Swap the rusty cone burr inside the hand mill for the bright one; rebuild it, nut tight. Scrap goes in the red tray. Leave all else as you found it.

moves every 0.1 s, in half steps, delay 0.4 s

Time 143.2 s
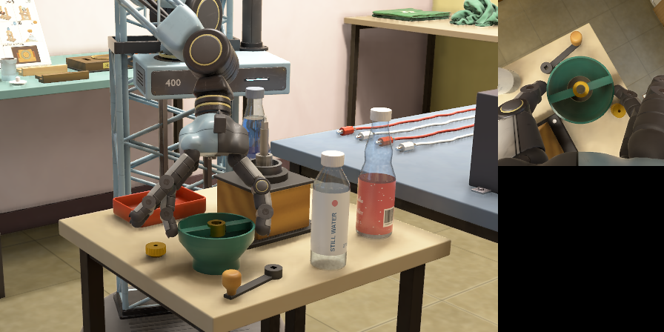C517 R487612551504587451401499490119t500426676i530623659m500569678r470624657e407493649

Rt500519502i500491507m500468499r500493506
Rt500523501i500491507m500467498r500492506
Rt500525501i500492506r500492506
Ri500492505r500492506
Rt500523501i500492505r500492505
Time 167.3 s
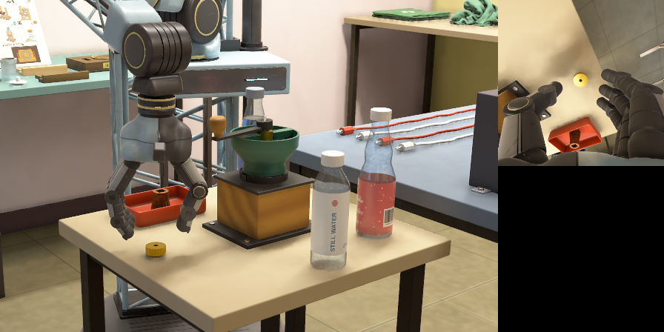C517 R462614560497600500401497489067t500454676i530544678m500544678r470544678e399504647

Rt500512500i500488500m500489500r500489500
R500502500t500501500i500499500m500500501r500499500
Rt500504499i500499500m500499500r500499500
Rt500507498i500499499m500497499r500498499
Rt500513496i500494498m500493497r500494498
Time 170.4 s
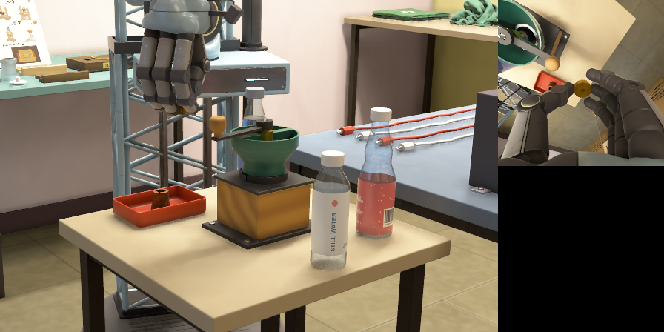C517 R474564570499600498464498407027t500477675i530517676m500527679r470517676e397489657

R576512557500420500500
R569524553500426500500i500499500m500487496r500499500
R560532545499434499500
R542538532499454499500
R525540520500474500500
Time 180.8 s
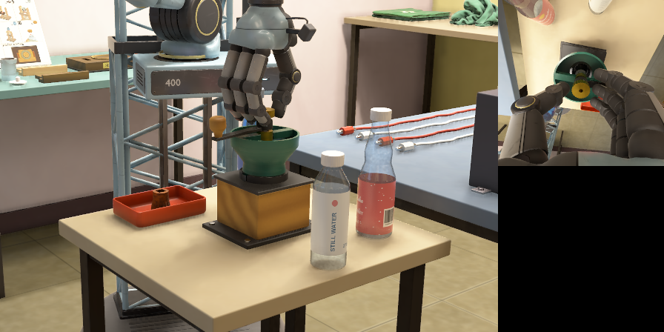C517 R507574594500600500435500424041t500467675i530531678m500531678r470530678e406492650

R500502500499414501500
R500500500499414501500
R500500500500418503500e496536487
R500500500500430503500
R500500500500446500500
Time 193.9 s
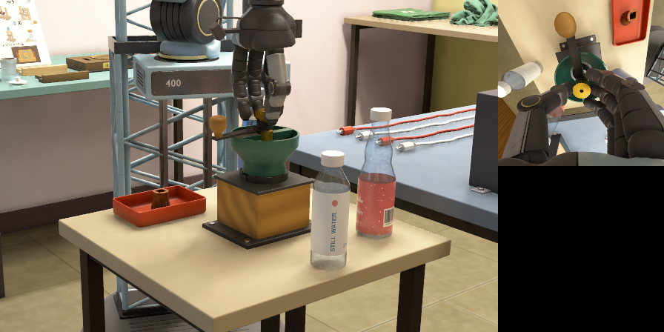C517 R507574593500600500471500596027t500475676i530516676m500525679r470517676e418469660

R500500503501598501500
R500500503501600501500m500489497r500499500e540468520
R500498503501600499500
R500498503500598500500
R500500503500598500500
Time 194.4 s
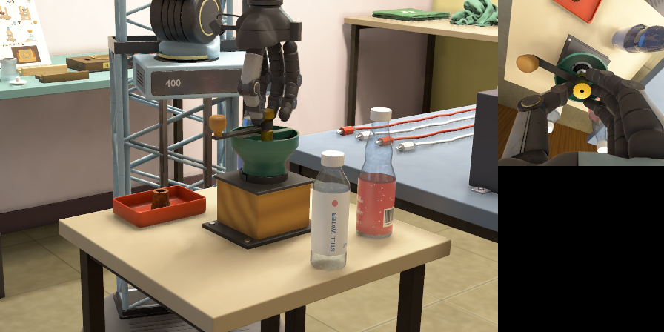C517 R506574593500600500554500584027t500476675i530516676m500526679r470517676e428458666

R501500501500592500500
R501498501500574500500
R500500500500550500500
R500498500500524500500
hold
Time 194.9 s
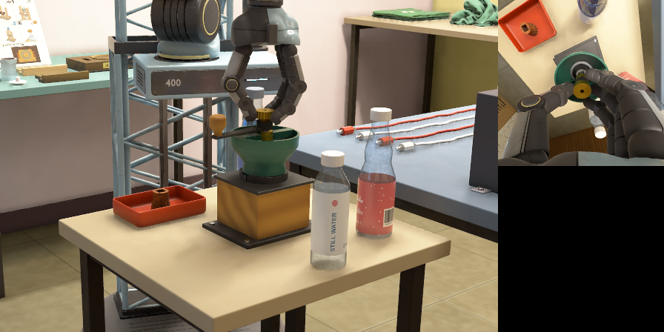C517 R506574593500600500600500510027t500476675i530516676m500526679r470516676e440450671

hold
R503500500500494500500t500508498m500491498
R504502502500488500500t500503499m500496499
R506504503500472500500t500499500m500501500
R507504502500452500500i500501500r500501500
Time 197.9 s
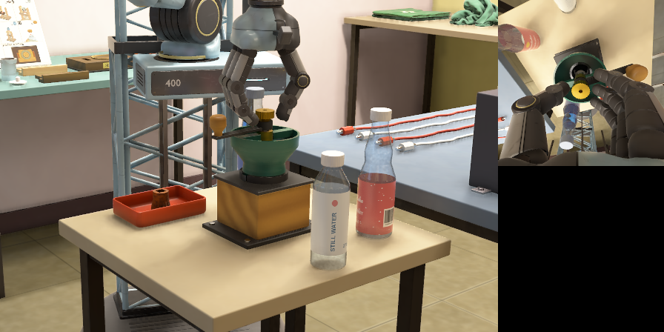C517 R507574593500600500406500465041t500467676i530531678m500531678r470530678e407489651

R497500500499414501500e492542486
R500500500499414501500
R500502500499414501500
R500500500499414501500
R500500500499414501500
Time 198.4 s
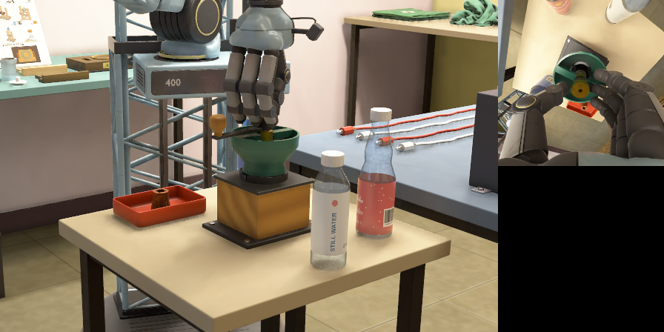C517 R507574593500600500461500408041t500467676i530531678m500531678r470530678e403499647

R500500500501414501500
R500500500501422501500e497534489
R500500500500434500500
R500500500499456501500
hold
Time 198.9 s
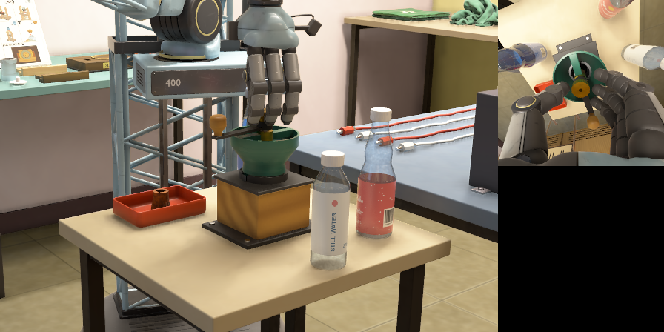C517 R507575593500600499538500408041t500467676i530531678m500531678r470530678e402509644

hold
hold
R499500501500502500500t500502500i500498500m500498500r500498500
R499500501500504500500t500506500i500495500m500495500r500494500
R500500500500506500500t500509500i500492500m500492500r500491500
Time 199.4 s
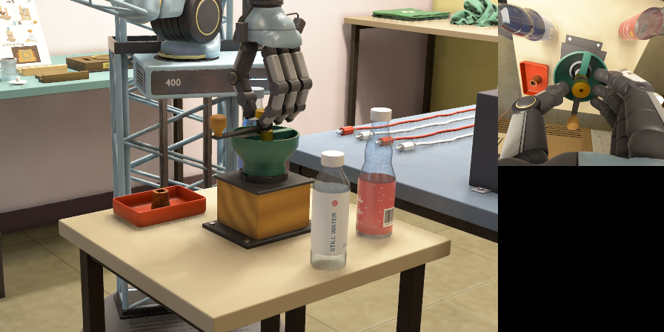C517 R507575593500600500572500431041t500467676i530531678m500531678r470530678e402514642

R500500500500510500500t500511500i500489500m500489500r500489500
R500500500500514500500t500508500i500493500m500492500r500498500
R499500501500522500500t500505498i500500499m500498499r500499499
R500500500501538499500t500514493i500497497m500492496r500496497
R500500500501554499500t500523488i500493496m500487494r500490495
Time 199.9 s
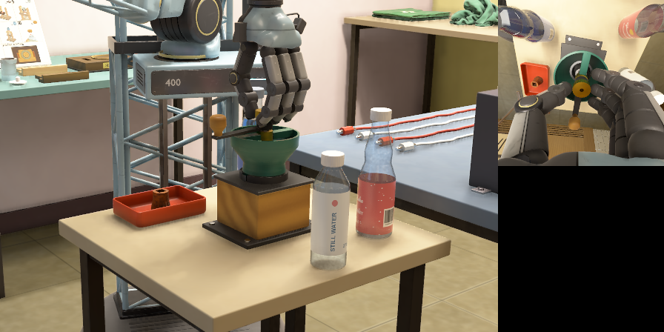C517 R507575593500600500570500428031t500472676i530525678m500526678r470524678e401514642

R501498499500568500500i500492497m500486495
R501498499500580500500t500523490i500492498m500483495r500491498e504474507
R502496496501586499500t500522491
R500496494501586499500m500482495r500497500
R500496494500588500500
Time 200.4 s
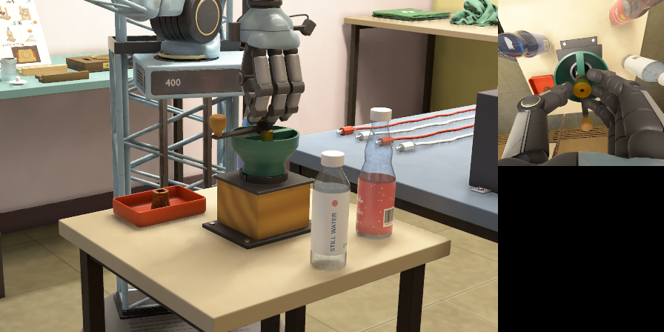C517 R506575594500600500542500409026t500477675i530517675m500527678r470516675e402511643

R500496494500590500500
R499496493499592499500e507466513
R497496494499592499500
R497496494501592499500
R496498493501590499500
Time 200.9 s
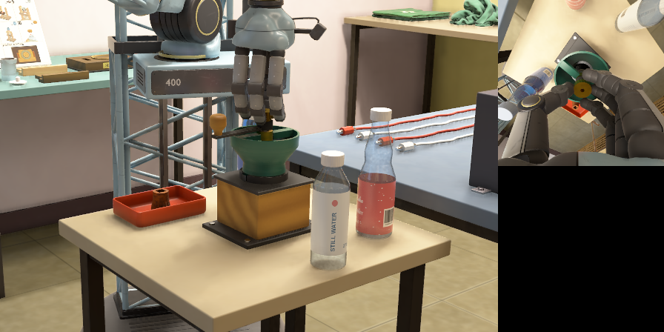C517 R507575594499600501467500406026t500477675i530511673m500526678r470509674e403502646

R496498493500590500500
R495498494500592500500
R495496494500592500500
R493496496500588497500
R493498496499584499500
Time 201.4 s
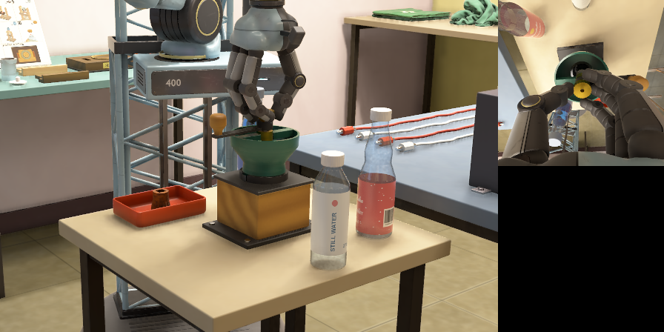C517 R507575594500600501408500460026t500477675i530511673m500526678r470509674e406493649

R492498497500582500500e514464517
R493498498500584500500e515464519
R492498500501584499500
R492496500500584500500
R492498500500582500500
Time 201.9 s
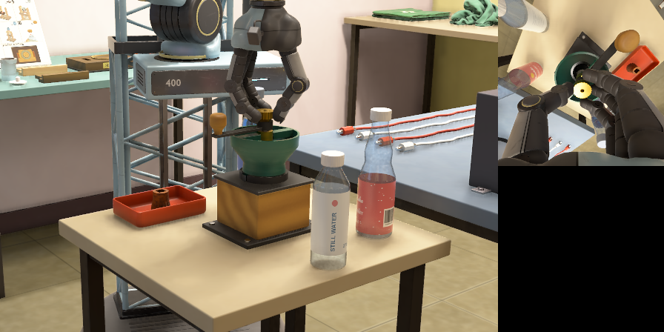C517 R507575594500600500407500537026t500477675i530511673m500526678r470509674e411481654

R491498503500582500500m500482494
R491498503500582500500
R494498503500584500500
R494498505500584500500
R494498505500582500500
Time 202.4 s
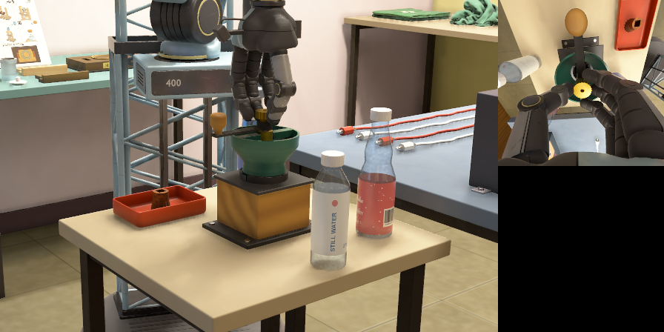C517 R507575593500600500457500590026t500477675i530511673m500526678r470509674e417472658

R496498504500582500500
R497498506500582500500
R497498506500584500500m500481494e531470521
R498498507500580500500t500522491i500498500m500479494r500498500
R500498506501570499500
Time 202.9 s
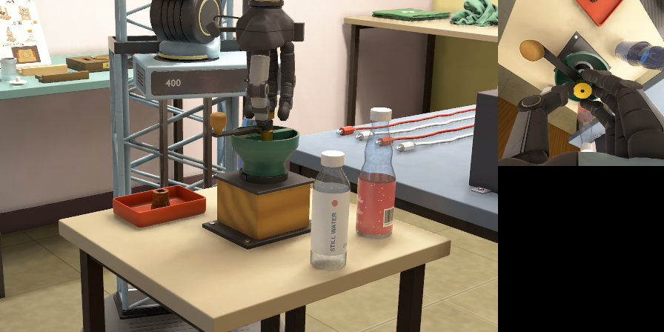C517 R506574592500600500530500595026t500478675i530511673m500527678r470509674e425462663

R501498507500554500500
R503498506500530500500
hold
hold
R503500506501512501500m500477493
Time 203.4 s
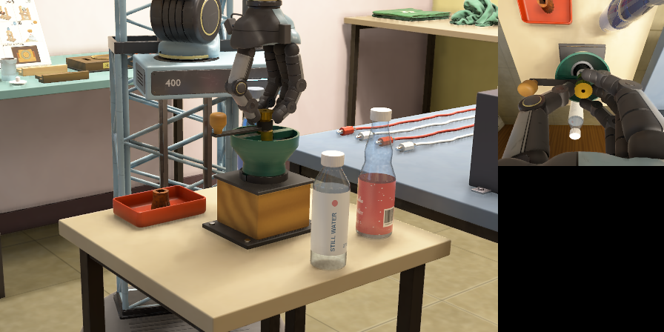C517 R505574592501600500584500554026t500479675i530509673m500528678r470508674e433455668

R503500506501528501500
R503500506501550501500
R505500506500566500500
R505500506500572500500
R505500506500572500500
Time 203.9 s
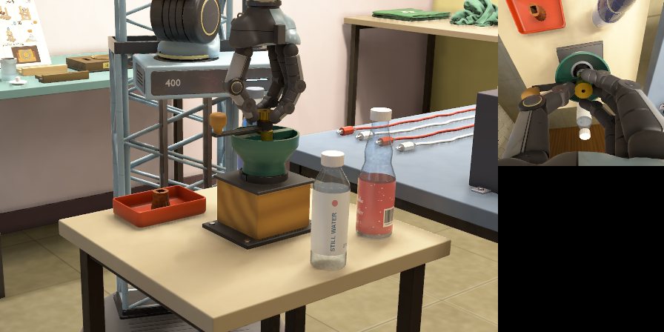C517 R505574592501600500591500542026t500479675i530509673m500528679r470508674e435453669

R507500507501562501500
R508500509501546501500
R507500504500524500500
hold
R507500502500502500500
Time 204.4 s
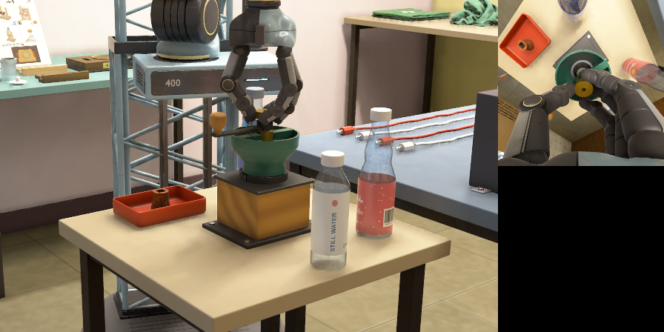C517 R505574592500600500599500485025t500479675i530509673m500528679r470508674e442449672

hold
hold
R507498502t500515494m500482494
Rt500505498m500494498
Rt500499500m500501500
R507498502i500501500r500501500
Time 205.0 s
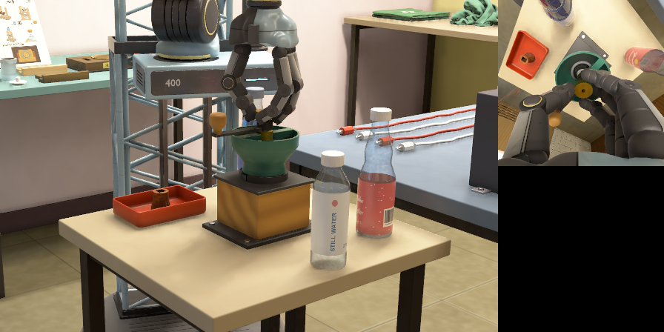C517 R505574593500600500595500470026t500479675i530509673m500528679r470508674e445447674

Ri500502500m500501500r500502500
R504498502t500501499m500502500
Rt500499499i500504500m500504500r500504500
Rt500494500i500512502m500506500r500511502
Rt500489500i500518504m500508500r500519504
R500496500t500485500i500520504m500509499r500522504
R500476500t500486500i500519503m500510499r500520503
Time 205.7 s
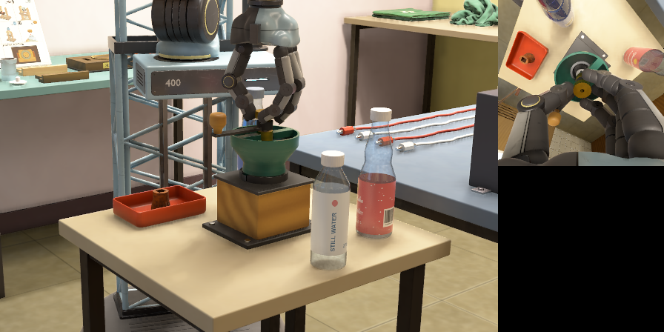C517 R506574593500600500595500469031t500475675i530510673m500530679r470509674e446447674

R499452501t500488500i500516501m500511499r500517501
R498442504493492498500t500492500i500513500r500513500e490474539
R497444511486482497500i500508500m500504500r500508500e487468553
R494446520482476495500m500501500
R492448527480474497500m500499500
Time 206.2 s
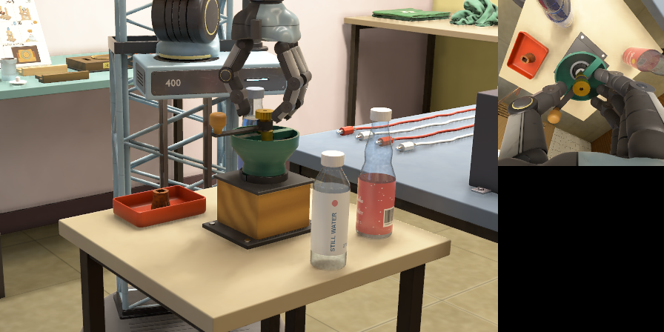C517 R506571593500600500595500470058t500460676i530534678m500541678r470534678e446446675

R491452534479472498500m500498500
R491456537477472499500m500497500
R489460538477474499500
R491466537480478499500
R491472531484482501500e511476575
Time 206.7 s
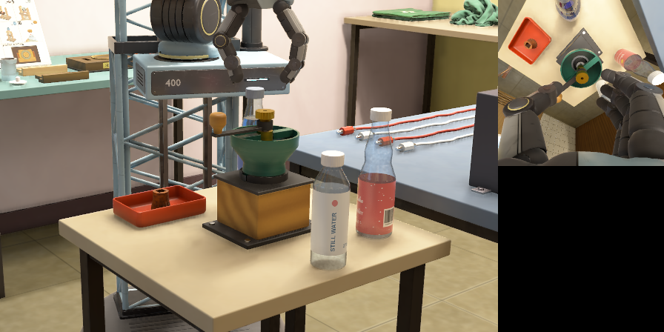C517 R505556597504599486599494488069t500454675i530544678m500547678r470543678e444437690

R492476524487484501500
R494480517493490501500
R495484513497494500500e506492530
R500492506e498498513
Re496500504
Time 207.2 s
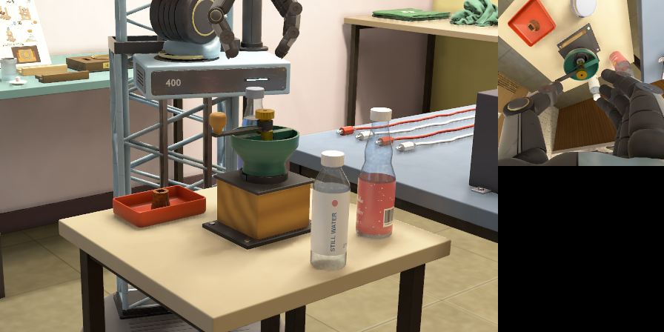C517 R502547606508595470599494510067t500454676i530544678m500545678r470544678e447428715

R501500501500500500500
hold
hold
hold
hold
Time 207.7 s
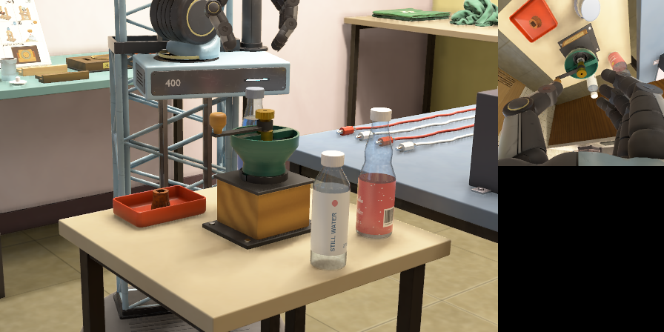C517 R501544608510594468599494514067t500454676i530544678m500544678r470544678e448426722

hold
hold
hold
hold
hold
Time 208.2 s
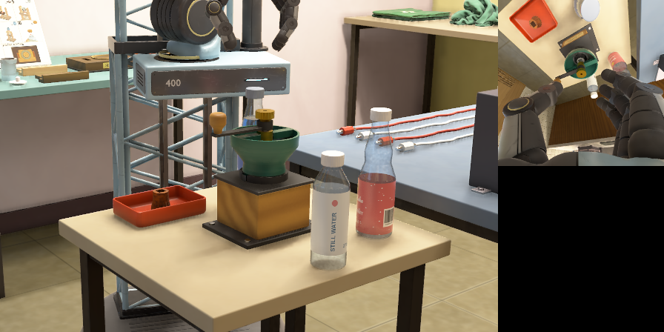C517 R502544608510594467599495514067t500454676i530544678m500544678r470544678e448426722

hold
hold
hold
hold
hold
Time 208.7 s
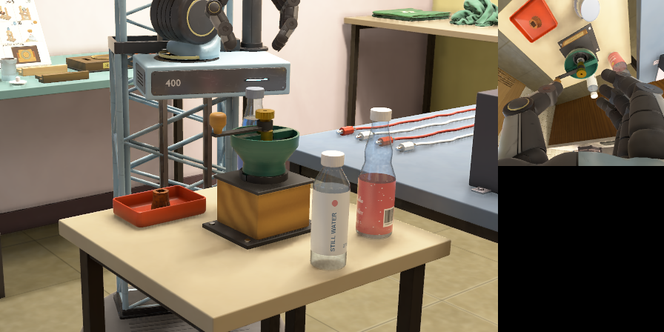C517 R502544608510594467599495514067t500454676i530544678m500544678r470544678e448426722

done
